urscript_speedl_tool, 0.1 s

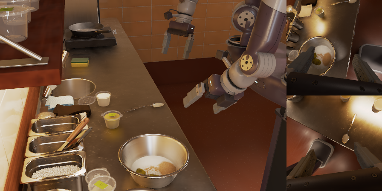R 126 429 1209, -23 92 -32, -76 3 65, 94. L 170 443 804, -44 76 48, 90 35 26, 94. Camera 676, 0 46 89, 100 0 0

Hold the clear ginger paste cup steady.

speedl(in_tool([0.058, 0.030, 0.102, -0.12, 0.36, 0.13]), a=5) # right
rq_move(0) # right
speedl(in_tool([0.044, -0.050, 0.069, -0.01, -0.07, -0.32]), a=5) # left
rq_move(27) # left
